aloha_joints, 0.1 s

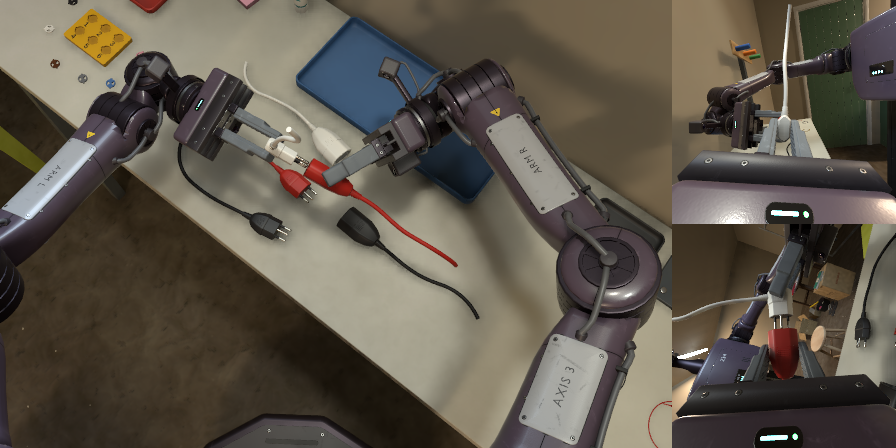R joints 91 30 -111 58 -49 98 -87, 518 -75 180, -55 83 -6, 33 15 -93, 41. L joints 71 24 -88 51 14 96 74, 551 6 204, -53 -83 18, -84 48 -25, 17. Torso joints 622. Camera 171 -94 977, 33 1 -94, 4 -100 0
[1.238, 0.413, -1.532, 0.896, 0.241, 1.680, 1.297, 0.16, 1.591, 0.520, -1.931, 1.019, -0.852, 1.714, -1.524, 0.37, 0.622]

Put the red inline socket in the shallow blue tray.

[1.235, 0.399, -1.543, 0.903, 0.246, 1.666, 1.288, 0.00, 1.591, 0.520, -1.930, 1.019, -0.853, 1.713, -1.524, 0.28, 0.622]
